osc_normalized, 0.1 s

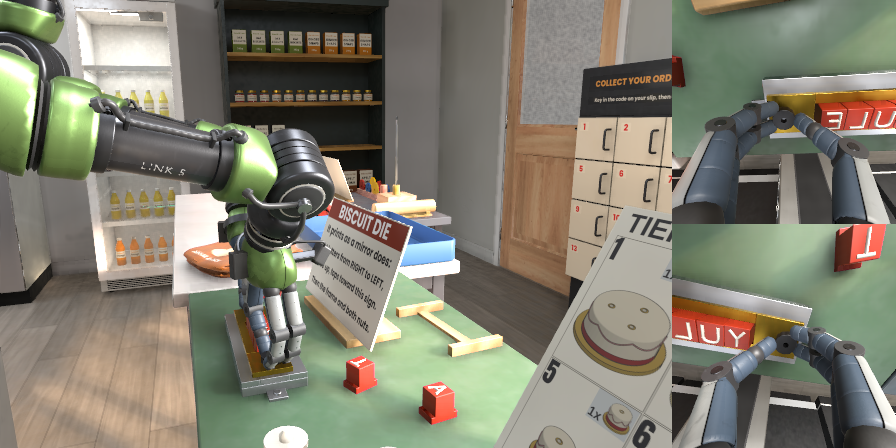R 330 -23 44, 0 -1 -100, 47 -88 1, 16, tips 0 -17 145, 12 15 146, -12 17 146. L 298 151 44, 0 1 -100, 3 -100 -1, 16, tips 0 19 145, 12 -14 147, -12 -14 147. Base. Camera 344 -605 328, 12 97 -21, 99 -13 -2

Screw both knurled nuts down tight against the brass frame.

[0.000, 0.000, 0.000, -0.001, 0.003, -0.312, 0.99, 0.000, 0.000, 0.000, 0.000, -0.008, -0.007, 0.000, 0.000, 0.000, -0.002, 0.003, 0.003, -0.002, 0.002, -0.311, 0.98, 0.000, 0.000, 0.000, 0.000, 0.000, 0.000, 0.000, 0.000, 0.000, 0.000, 0.000, 0.000]
